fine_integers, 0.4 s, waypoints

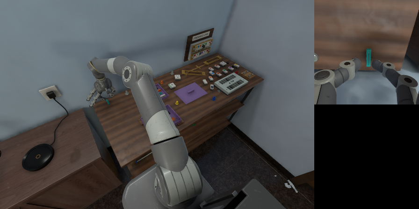R 806 24 80, 8 2 -100, 2 100 2, 21, tips 0 -23 176, 30 124 158, 0 21 178, -30 125 157. Base. Camera 5 114 843, 54 -36 -76, -55 -83 0
80605,2428,7959,361,30643,296,2075,0,-2340,17635,3034,12355,15808,0,2066,17793,-3034,12504,15660,0,0,0

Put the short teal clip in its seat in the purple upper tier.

82827,3303,6114,-285,30565,328,2131,0,-2330,17642,3034,12593,15635,0,2144,17821,-3034,12460,15718,-1,0,-2
